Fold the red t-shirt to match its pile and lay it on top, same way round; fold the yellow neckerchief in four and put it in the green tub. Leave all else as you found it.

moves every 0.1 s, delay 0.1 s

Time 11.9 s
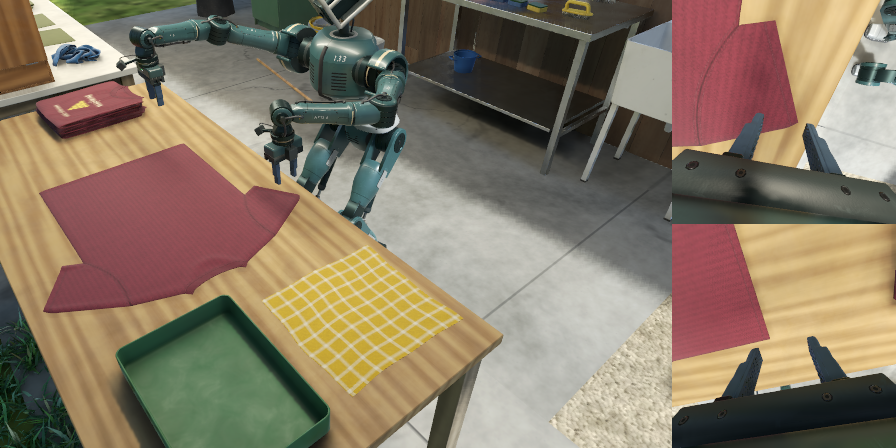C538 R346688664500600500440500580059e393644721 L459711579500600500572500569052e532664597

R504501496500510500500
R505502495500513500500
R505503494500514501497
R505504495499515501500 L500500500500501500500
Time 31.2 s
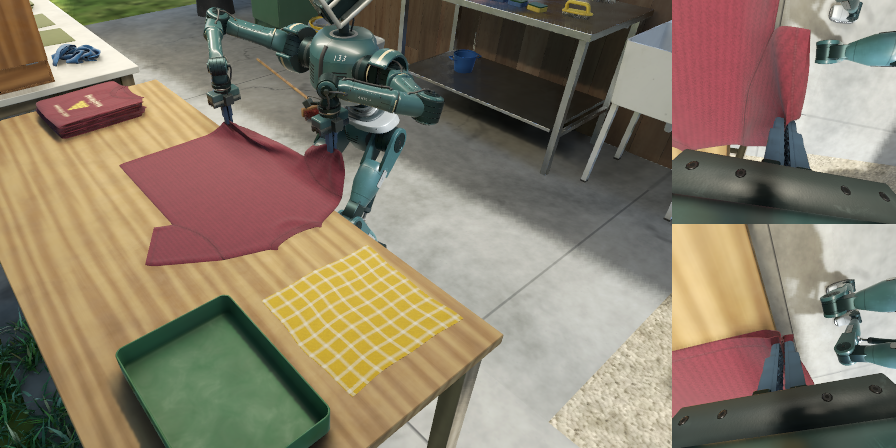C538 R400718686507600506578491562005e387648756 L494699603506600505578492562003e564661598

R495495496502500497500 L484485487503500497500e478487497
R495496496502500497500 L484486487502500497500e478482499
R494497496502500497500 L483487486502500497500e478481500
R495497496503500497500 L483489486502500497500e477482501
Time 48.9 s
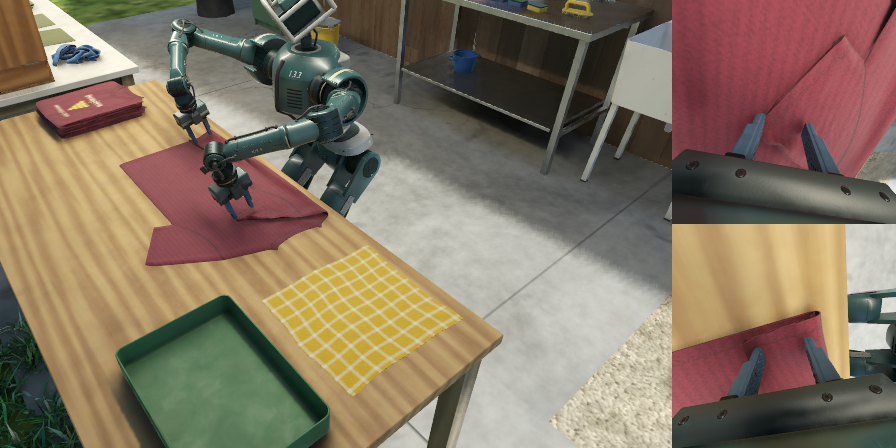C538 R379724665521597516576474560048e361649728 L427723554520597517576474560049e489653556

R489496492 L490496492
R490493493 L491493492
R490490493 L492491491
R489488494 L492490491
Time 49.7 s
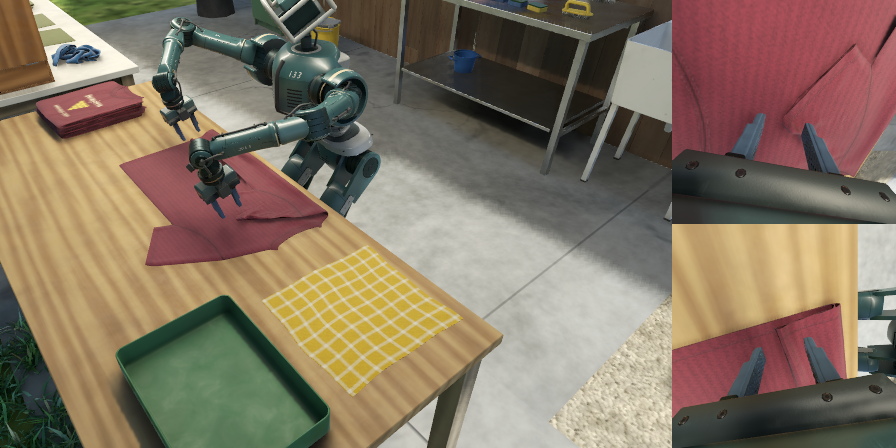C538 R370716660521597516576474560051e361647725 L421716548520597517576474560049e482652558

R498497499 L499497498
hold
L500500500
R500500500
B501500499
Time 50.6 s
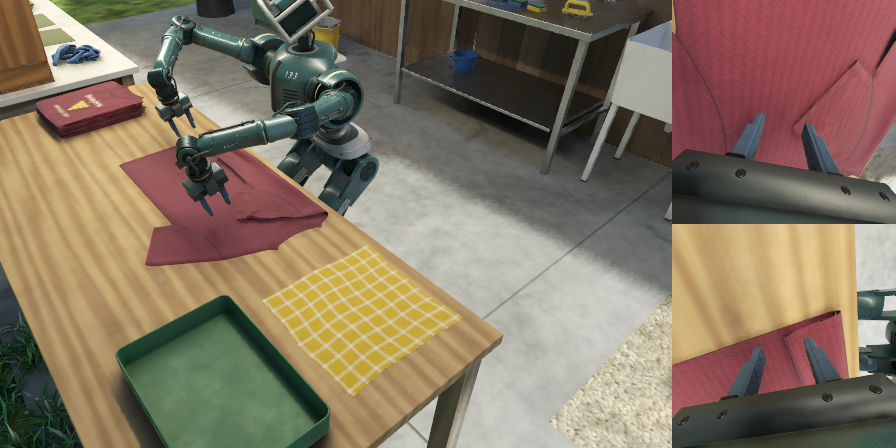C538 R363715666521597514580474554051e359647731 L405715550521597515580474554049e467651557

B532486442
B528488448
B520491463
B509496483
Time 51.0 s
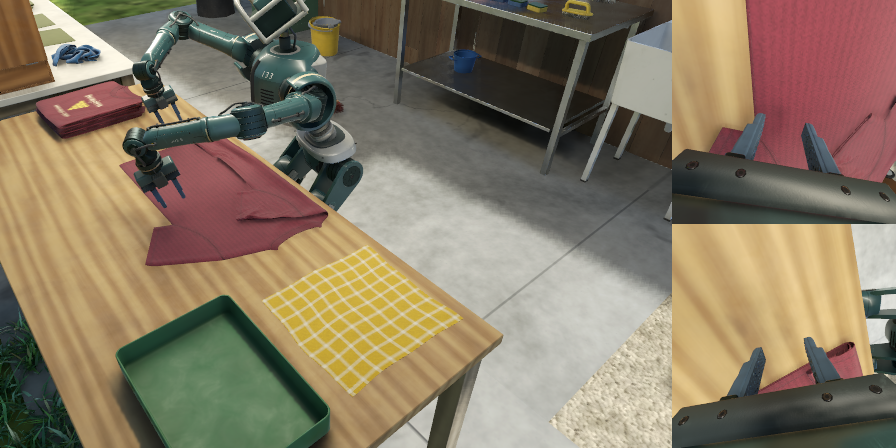C538 R349716681524597511587474542051e355647746 L374716560524596512587474542049e436651558

hold
hold
hold
hold
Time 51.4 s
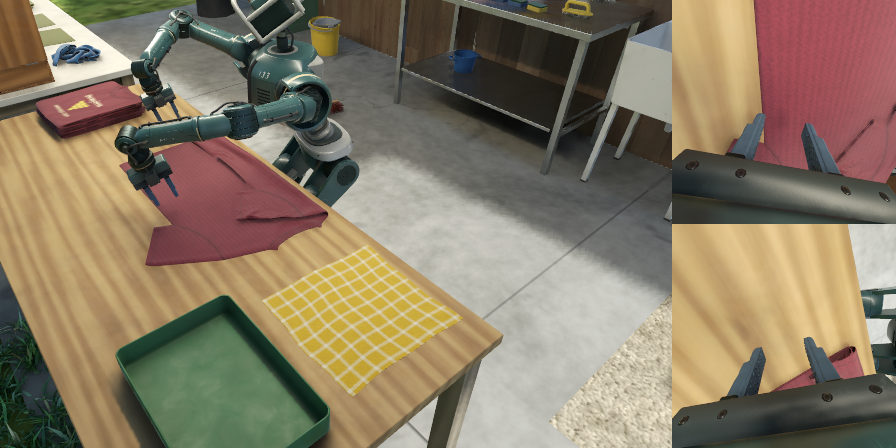C538 R349716681524597511587474542051e355647746 L373716561523597512587474541049e435651558

hold
hold
R497500494500499501500 L502500493500499501500
R494500486499499501500 L505500485499499501500
R491500477498498502500 L508501475498498502500
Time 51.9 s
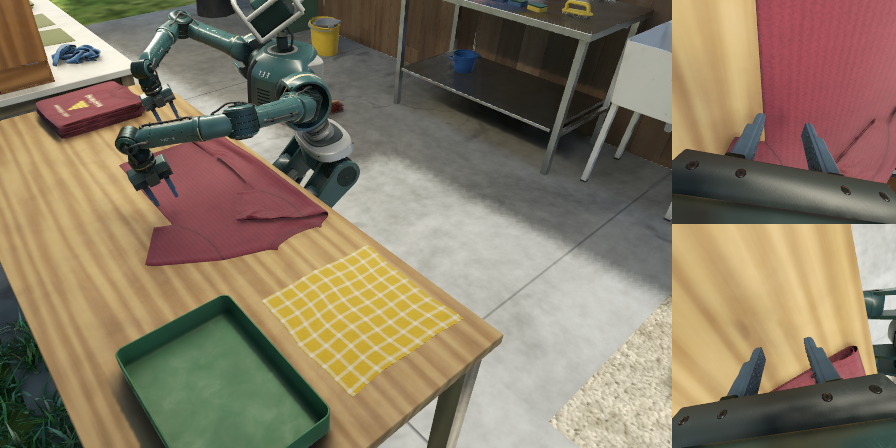C538 R348716678523597511587475542051e355647744 L374715558522597511587475542049e436652557

R488500471498497503500 L510501468498497503500
R485500464498496504500 L511501462498496504500
R483500461498495505500 L511501460498495504500e513502493
R483501461497495505500 L509500460497495504500e510501495
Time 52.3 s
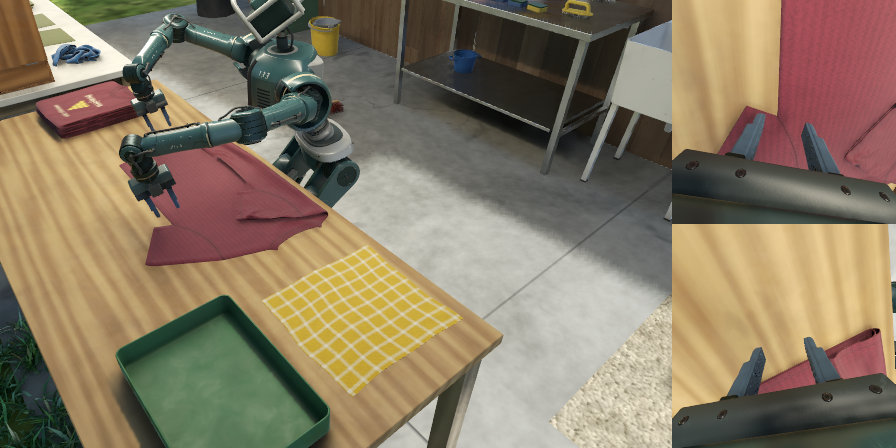C538 R341716664517598509586481548051e352647731 L378716542517598510586481548049e442653553

R484501462497495505500 L507500462497495504500e507501497
R484501462497495505500 L506501464497495504500
R485501463497495504500 L504502467497495504500
R485500464497496505500 L502501469496495505500
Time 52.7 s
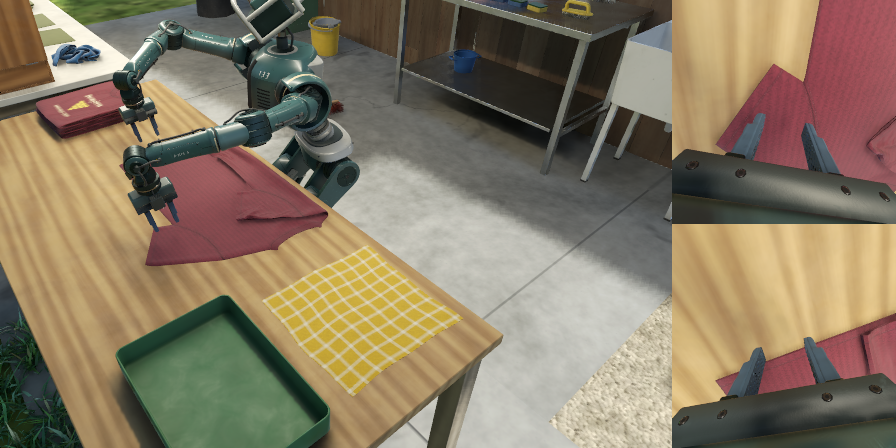C538 R334716648510599506583488555051e352649716 L380716527510599507583488555049e444654552

R486501466497496505500 L500501471496496505500
R486501467497495505500 L499501474497496504500
R487503468497495504500 L496503476497496504500
R488509472497497504500 L495508480497497503500
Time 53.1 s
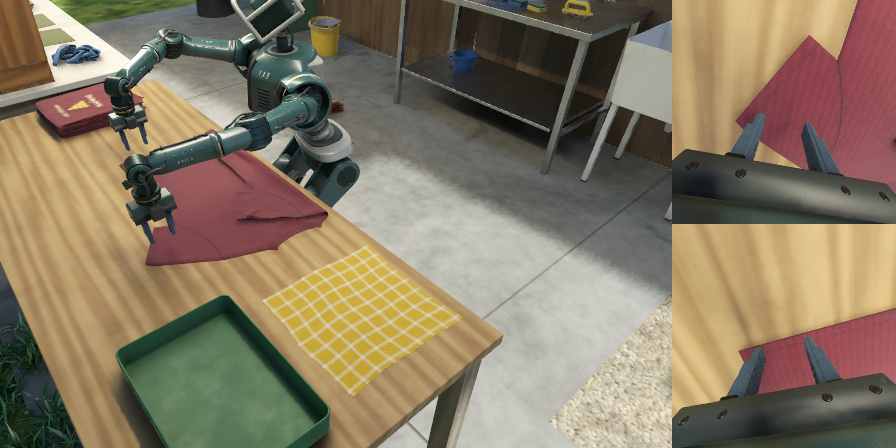C538 R328717634504600503580496560051e354652703 L379717516503600503580496560049e443657552

R491515477498498503500 L495513484498498502500
R493516483499499502500 L495514490498499502500
R495513488499499502500 L496511493
R498507494 L499506497499499501500
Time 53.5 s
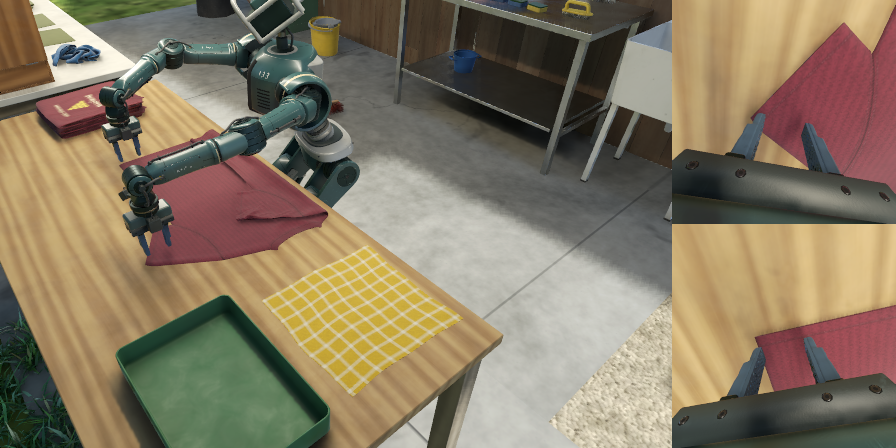C538 R325723627500600501578499562051e356657694 L378722511500600500579500562049e439661553

L499501499
R500500500
hold
L500501501
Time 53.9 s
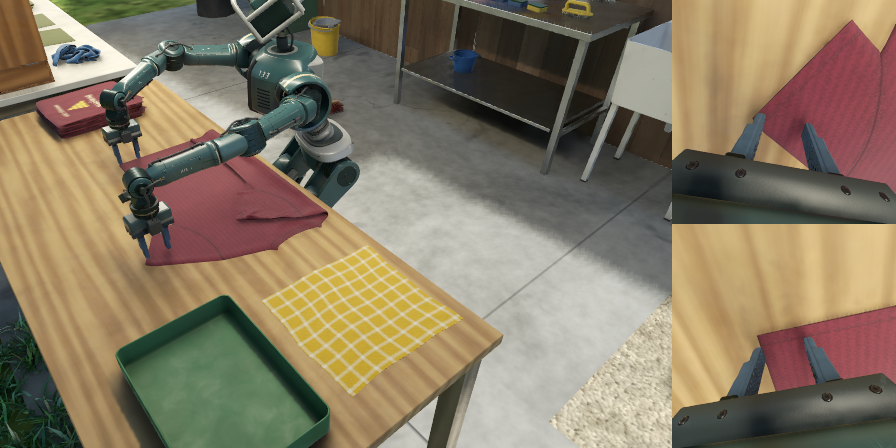C538 R325724626500600500578500562051e356657694 L377722510500600500578500562049e439661553

R501504501 L500505500
R502508502499500499500 L500509500
R502511502 L500511500
R502509502 L500510500
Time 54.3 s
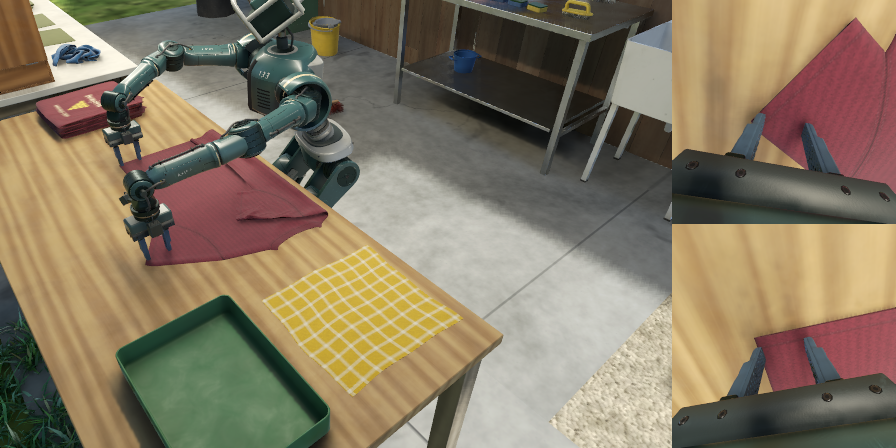C538 R326726627501600499578500562051e355659695 L377726510500600500578500562049e439663553

R501507501 L500507500
R500505501500500500497 L500504500
R500504500 L500504500
R500505500
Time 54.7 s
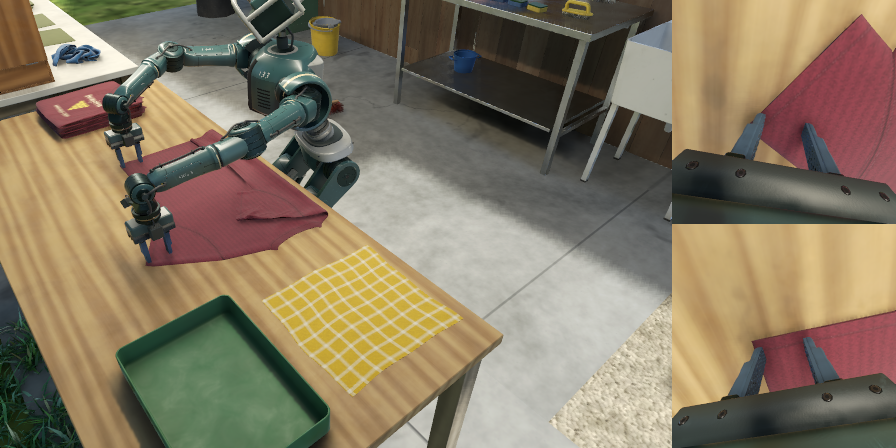C538 R326728627501600499578500562048e355659696 L377727510499600500578501562049e439664553

L500504500
R500504500
L500505500
hold
R499504500500500500503 L500504500
R499504500500500500503
R500504500
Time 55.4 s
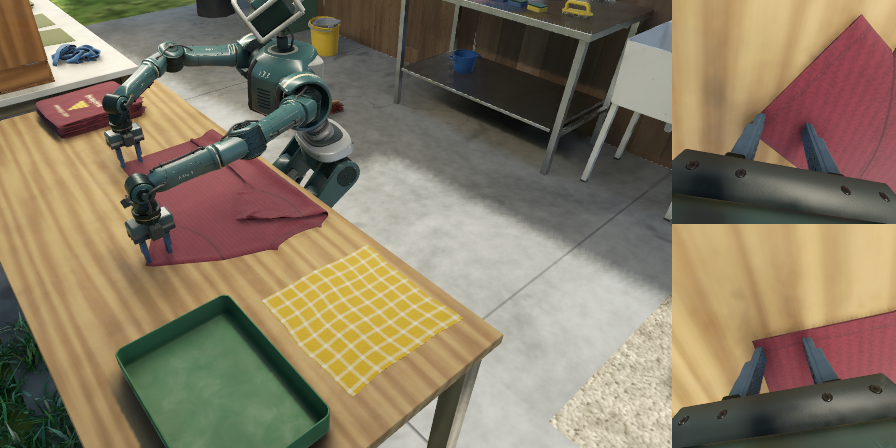C538 R326728627501600499578500562051e355659695 L377727510499600500578501562049e439664553

R500504500500500501497
hold
hold
hold
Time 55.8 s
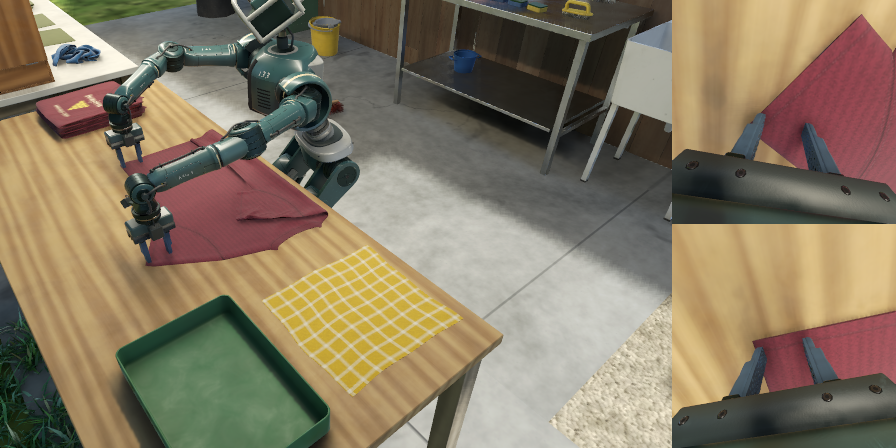C538 R326728627500600499578500562048e355659696 L377727510499600500578501562049e439664553

hold
hold
R499504500500500500493 L500504500501500499493
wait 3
R499504500500500500492 L500505500500500499491
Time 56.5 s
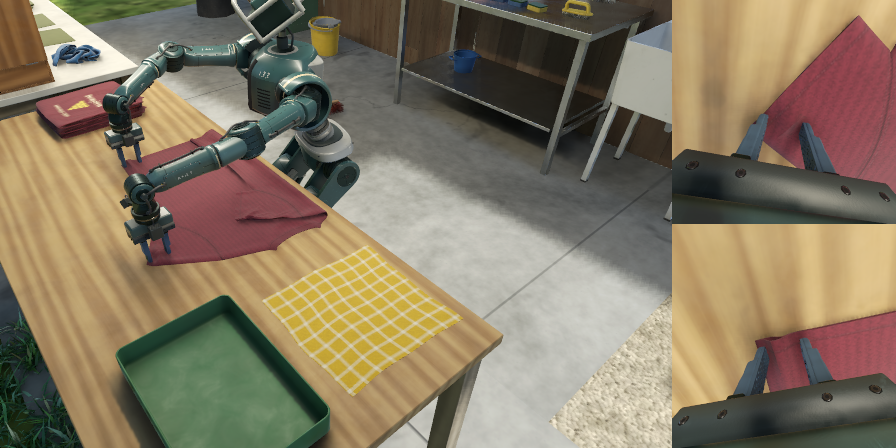C538 R326728627500600499578500562041e355659696 L377727510500600500578500562042e438664553

hold
L501504500
hold
R499504499500500501491 L501504500500500500492
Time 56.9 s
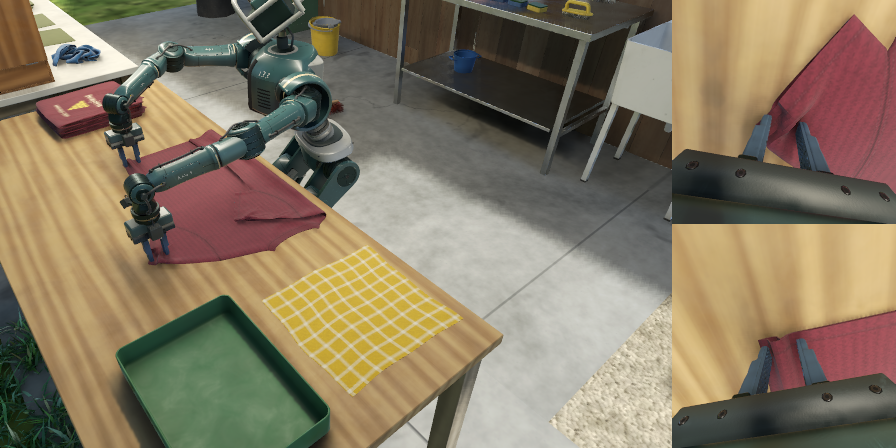C538 R326728627501600499578500562034e355659696 L377727510500600500578500562033e438664553

hold
hold
L500505500
R500504500500500500492 L500505500501501499492
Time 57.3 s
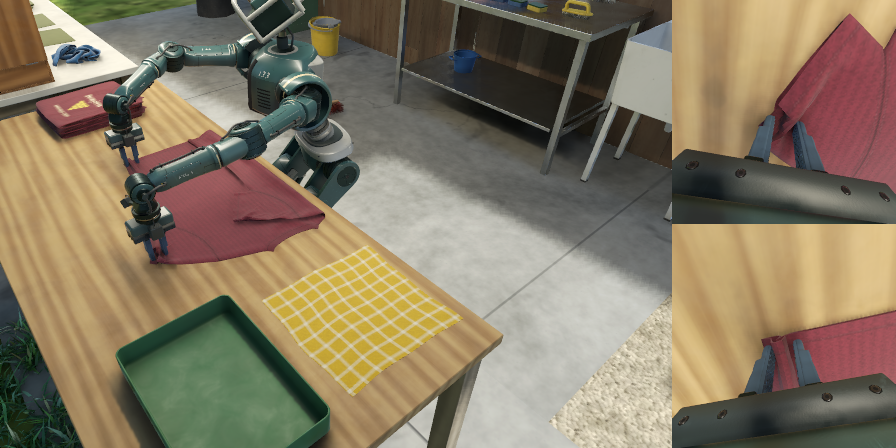C538 R326728627500600499578500562025e355659695 L377727511499600500578501562025e439664553

hold
L500504500500500499500
hold
R499504499500500500493 L500505499500500500493
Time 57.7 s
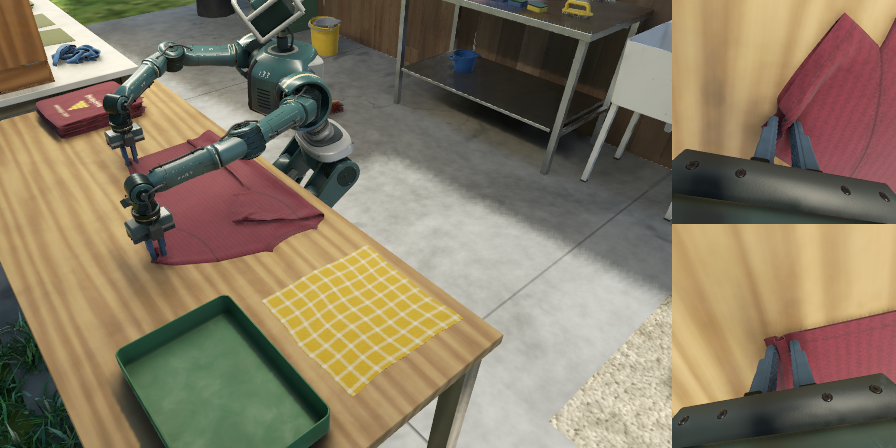C538 R326728627500600499578500562017e355659696 L377727511500600500578500562017e439664553

hold
R499504500500500500495 L501504500501500499495
R500504500500500500495 L501504500500500499495
hold
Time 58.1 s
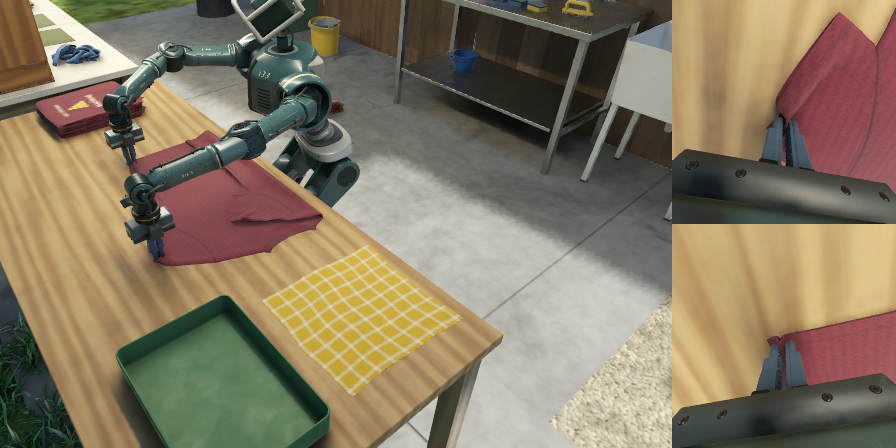C538 R326728627500600499578500562004e355659696 L377727511500600500578500562004e439664553

hold
L500505500
hold
R499505500
hold
L500504500
R499504500
hold
L500505500
hold
L500504500
hold
hold
R499505500
hold
R499504500 L500505500
hold
hold
hold
hold
L500504500
R499505500
hold
R499504500
L500505500
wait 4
R499505500 L500504500
hold
hold
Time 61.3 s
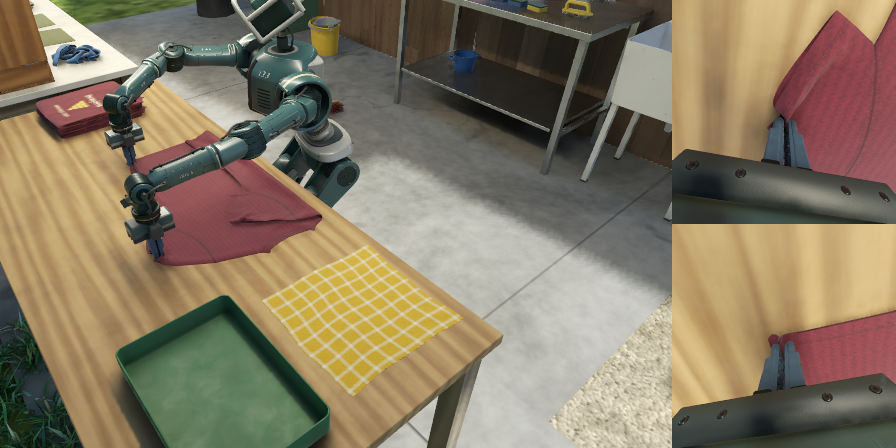C538 R326728627500600499578500562004e355659696 L377727511500600500578501562004e439664553

R499504500 L500505500
hold
hold
hold
L500504500
hold
hold
hold
L500505500
hold
R499505500
hold
L500504500
R499504500
L500505500
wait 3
L500504500
hold
hold
L501500500
R500502500 L502496501
R500500500 L503489502
R500498501 L504483503
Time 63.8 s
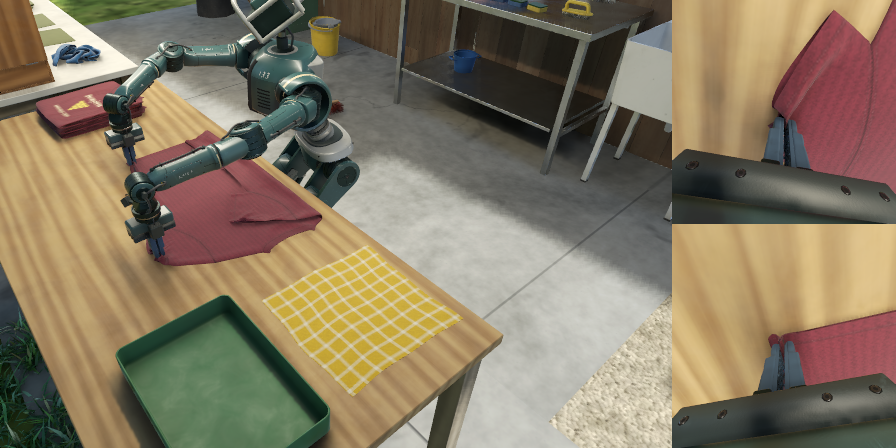C538 R326728627500600499578500562004e355659696 L378725511500600500578500562004e440662552

R501495501 L505478503501500500500
R502493501501500500500 L507476505
R502493501 L508476506
R502494501 L509477507
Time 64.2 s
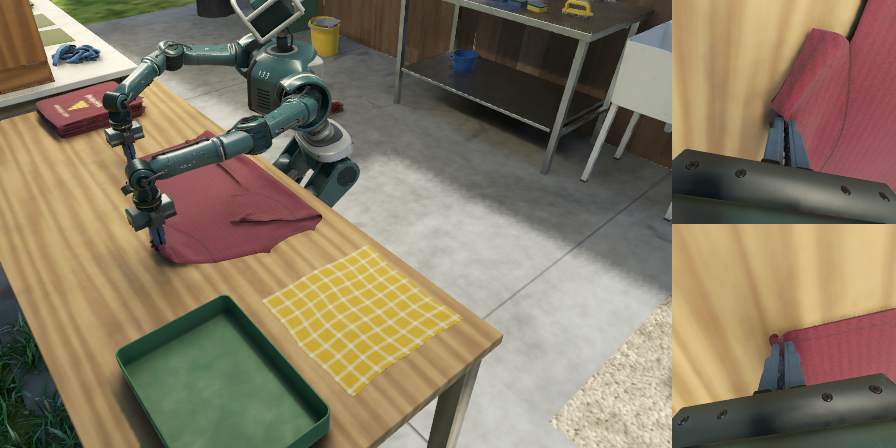C538 R327725627500600500578500562004e355658696 L381715513500600500578500562004e446657551

R502494502 L509479507
R503494502 L509480508e515486498
R503494502 L511480509
R503495502 L512480510
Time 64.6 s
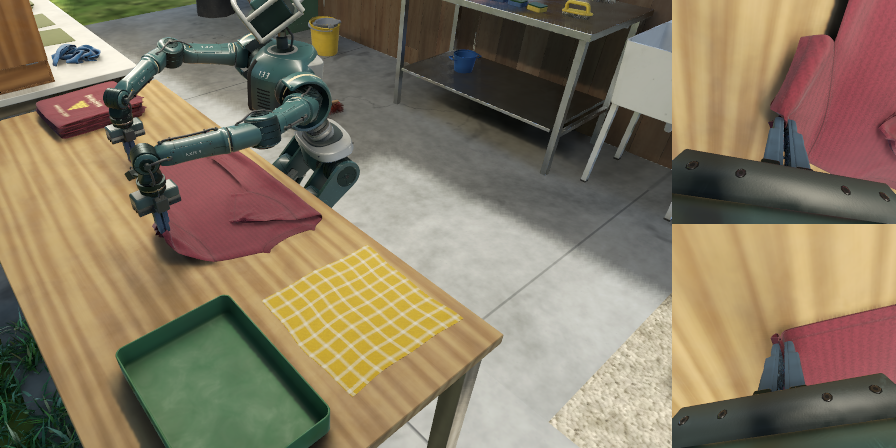C538 R328723628500600500578500562004e355656698 L385706516500600500578500562004e453652549

R503495503 L513481511
R503495503 L514482512
R504495503 L516483513
R504495503 L517484514
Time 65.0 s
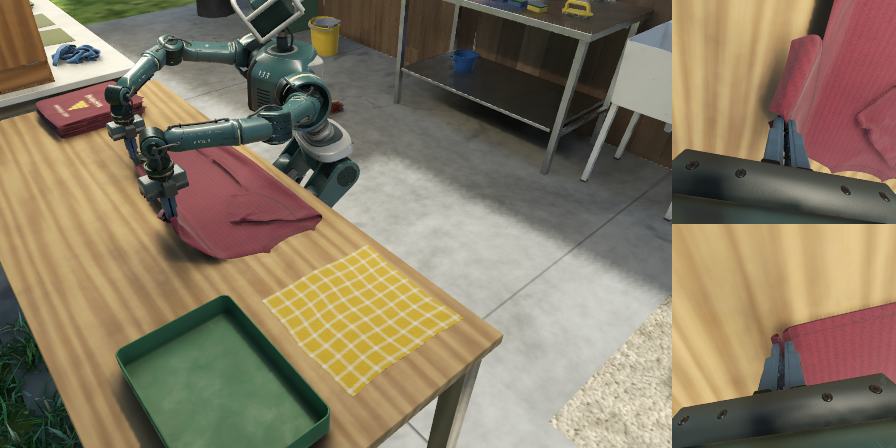C538 R329720629500600500578500562004e355654699 L391698521500600500578500562004e461649548

R504496504 L516486514
R504497504 L516488514
R504497504 L517490514
R505497504 L518492515
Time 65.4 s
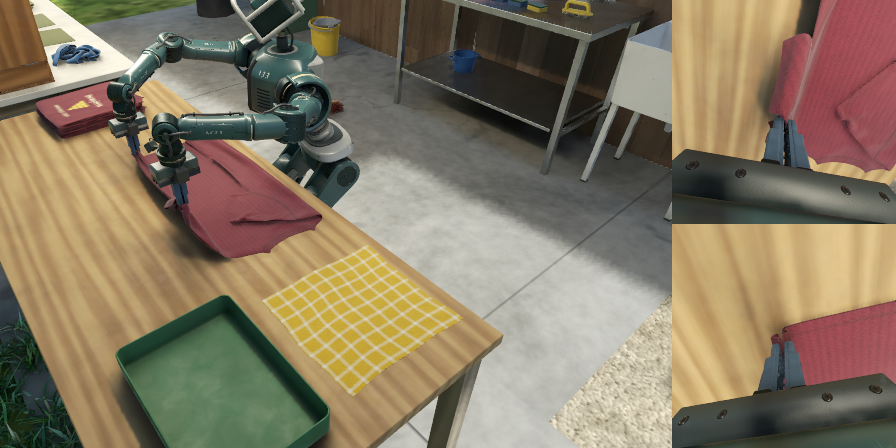C538 R331719631500600500578500562004e354653702 L398693527500600500578500562004e470649547

R506497504 L519493516e521499500
R506498504 L519494516
R505498505 L519495516
R505498505 L520496517
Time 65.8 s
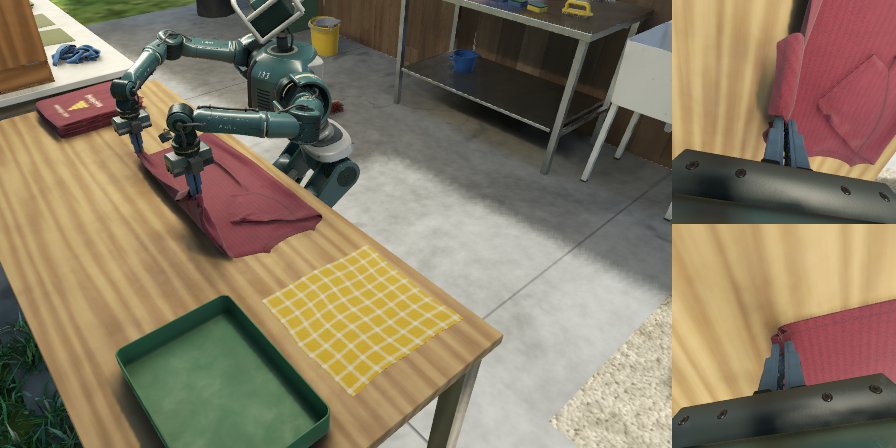C538 R333718633500600500578500562004e354651704 L406690533500600500578500562004e479650547

R506499504 L521498517
R506499504 L519499516
R505500504 L519501516
R505501505 L520503517
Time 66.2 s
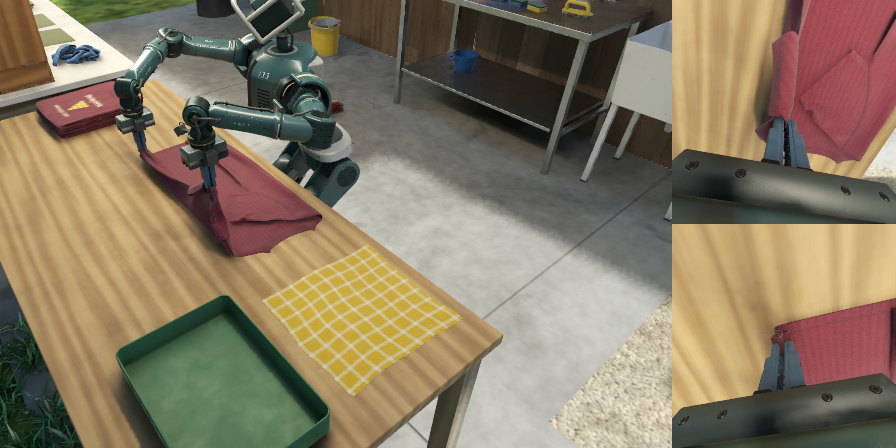C538 R336717634500600500578500562004e353650707 L415690540500600500578500562004e488654546

R505502504 L520505517
R505502504 L519505516
R504501504 L519506516
R504501504 L519508515
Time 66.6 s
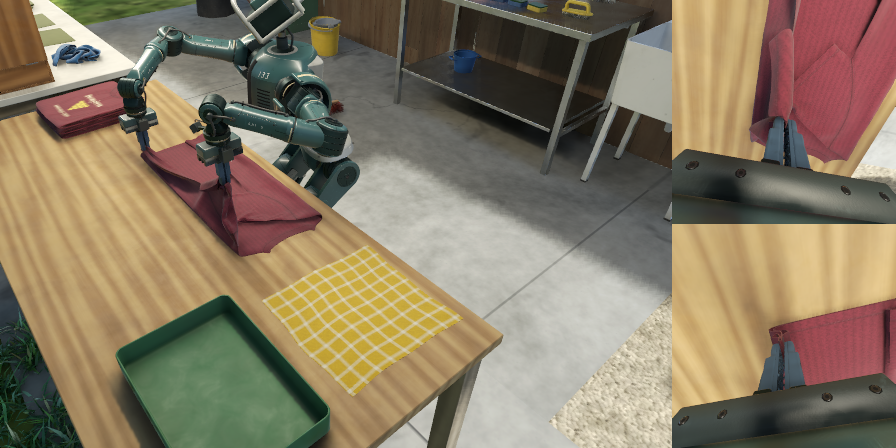C538 R338718636500600500578500562004e353650709 L423692547500600500578500562004e496660547

R504502504 L518509515
R505503503 L517510514
R504503503 L516513514
R504503503 L516516514
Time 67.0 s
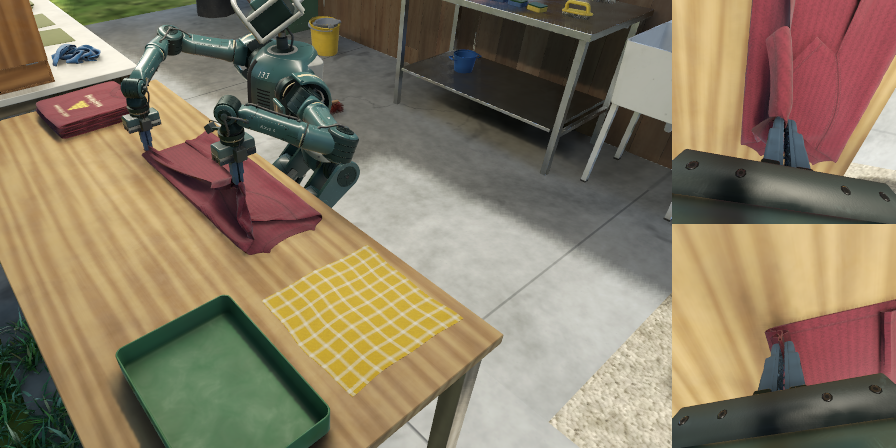C538 R340719637500600500578500562004e353650710 L431696553500600500578500562004e502666549

R504504503 L515517513
R504504503 L514518512
R503504503 L513519511
R503505503 L513520511
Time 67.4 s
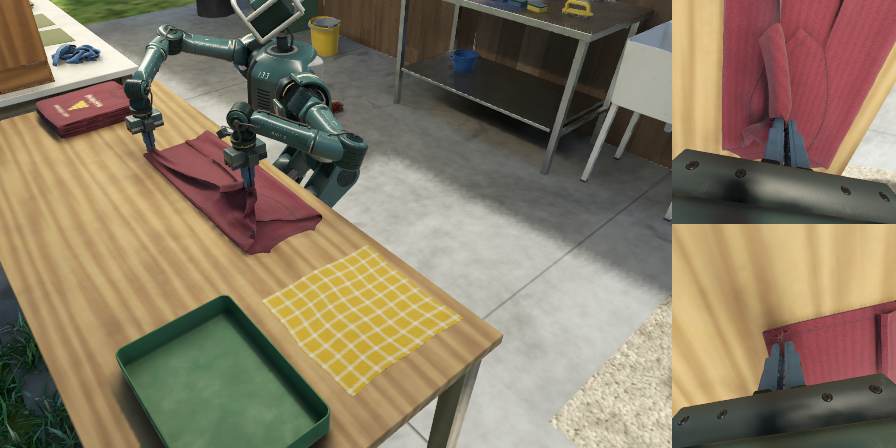C538 R341720639500600500578500562004e352650712 L437704558500600500578500562004e509672551

R503505502 L512521510e512517508
R502505502 L511521509
R502505502 L510521508
R502506502 L509522508
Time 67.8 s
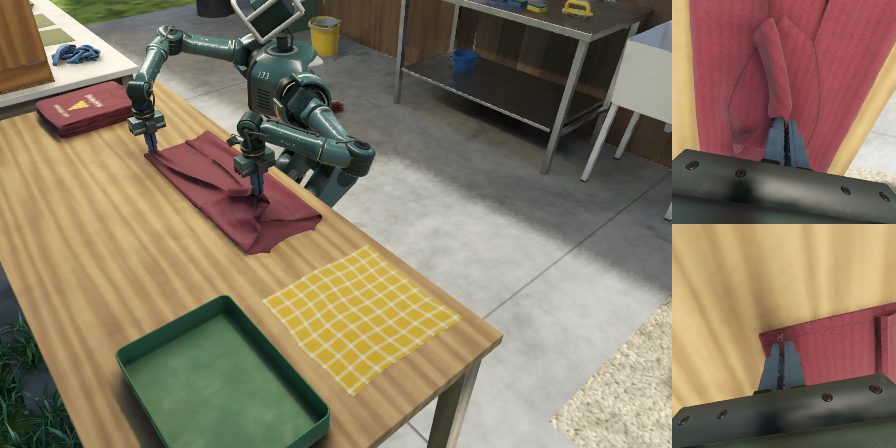C538 R342723640500600500578500562004e352651713 L442713561500600500578499562004e514679555

R502505501 L508521507e513505509
R501505501 L507519505e511503508
R501504501 L504514504e507503505
L502510502
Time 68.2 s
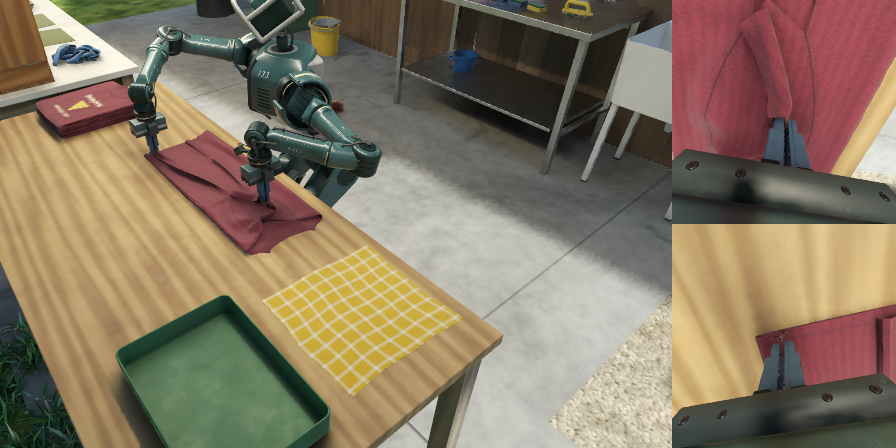C538 R343725640500600500578500562004e352651713 L445721564500600500578499562004e518681558

R500501500 L501505501
hold
hold
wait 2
R500500501501500500496 L501500500501500499496
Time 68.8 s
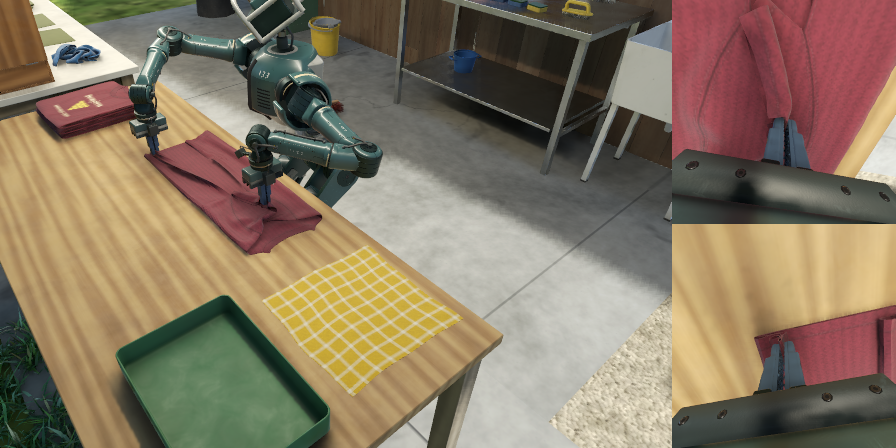C538 R343725640500600500578500562004e352651713 L445722564501600500578499562004e519681558

R501500501501500499505 L501500501502500498506
R502499501502500498500 L502500501503500497500
R502499502502500497510 L502499502504500495508
R503498502503500496500 L503499503505500494500
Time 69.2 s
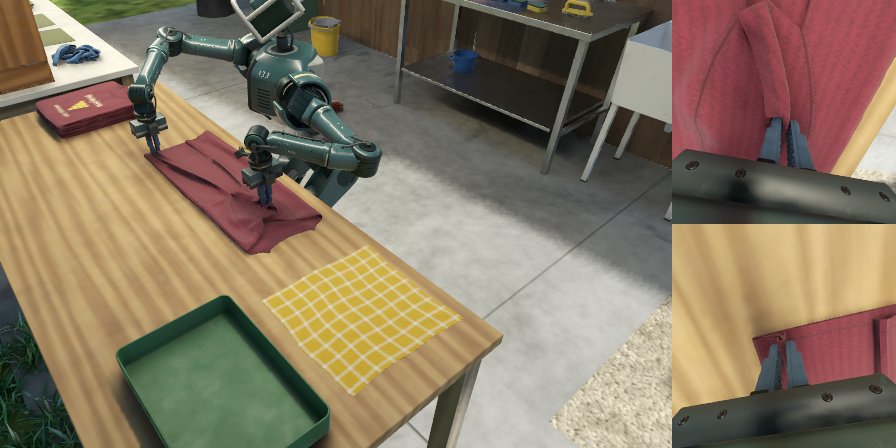C538 R344724641503600503578496562017e352651712 L446722565505600504578493562018e517680557

R504497503503501495508 L503498503505500494508
R505497502503500495500 L503498504505500494500
R505498503504500496508 L503498505505500494508
R505499503504500496500 L504499505505500493500
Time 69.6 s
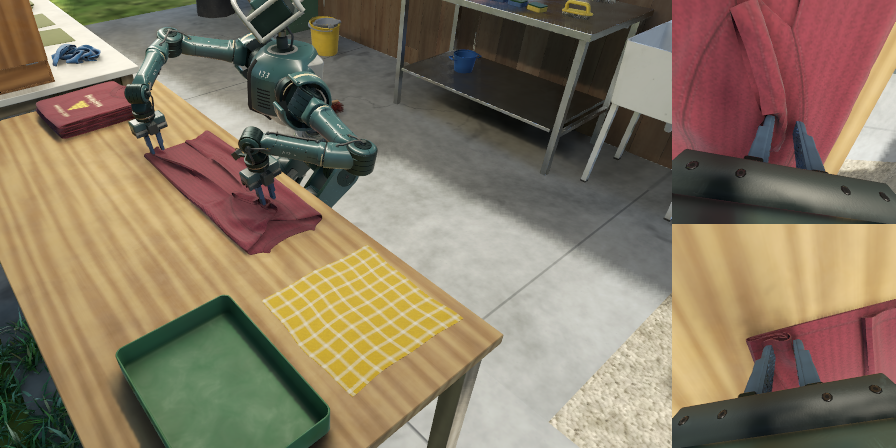C538 R346723642510599508578488562033e352652711 L447721566514598511577482561034e514677554

R506499503504500496508 L504499505506500493508
R506499504503500495500 L504498505506500494500
R506499504503500495508 L504497506505500494508
R507499505504500495500 L504497508505500494500
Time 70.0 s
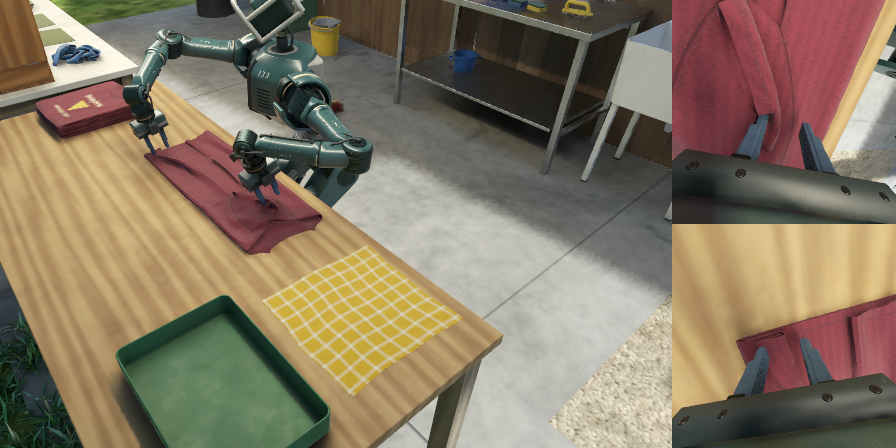C538 R348723643516598512577480561049e352653709 L449720569523595519575470559050e511674553

R508499504504500496500 L504498508505500494500
R509500505 L506499508503500496500
R509500505 L506500508501500498500
R509500506 L507500509
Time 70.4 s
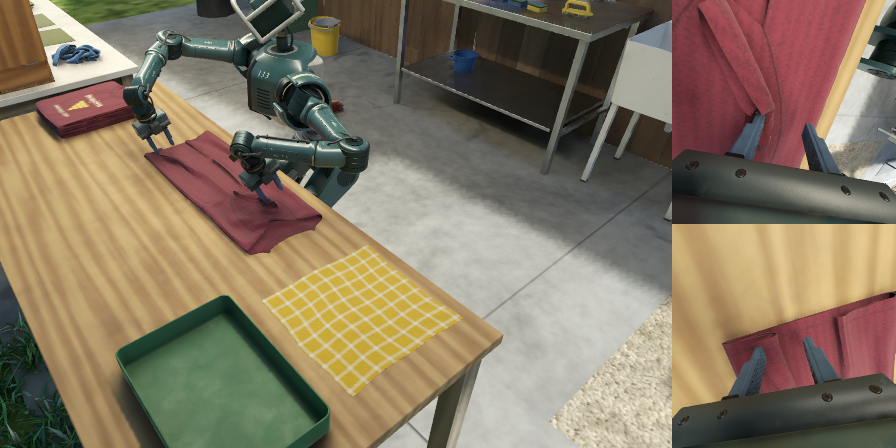C538 R352723645520597516576475560049e352653710 L451720572529593523573463558050e510673552

R509501506e500495506 L507500509
R510501507e500495506 L508500510
R511501508e500495507 L509500510
R511501507e499498507 L509500510
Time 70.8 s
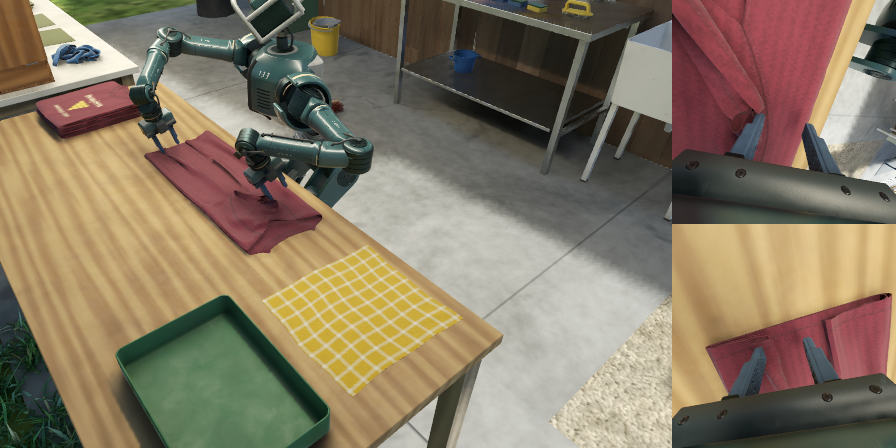C538 R356723648520597516576475560049e352651712 L455720576529593523573463558050e513676554

R510501507e499499507 L509500510
R509501507e499500506 L508500508
R508501506e500498505 L507500507e507500504
R507500505 L506500506
